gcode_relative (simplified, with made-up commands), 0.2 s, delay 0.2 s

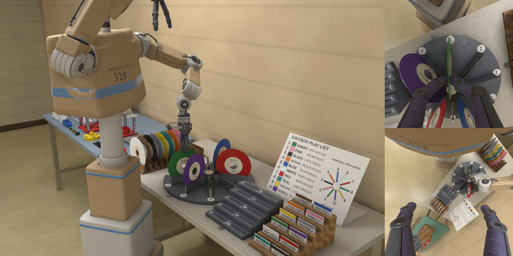R 236 57 790, 14 0 -99, 0 100 0, 126, tips 0 -74 146, 0 74 147. L 250 259 191, 3 -5 -100, -58 81 -6, 0, tips 0 7 145, 0 -6 146. Base. Camera 820 -1406 880, -29 91 -31, 95 30 -1

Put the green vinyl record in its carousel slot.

T2 G91 G1 X0.2 Y0.3 Z6.7 A0.0 B0.0 C0.0 S13.1
T2 M100 (thumb) 0.0 8.3 0.5
T2 M100 (index) 0.0 -8.6 0.7
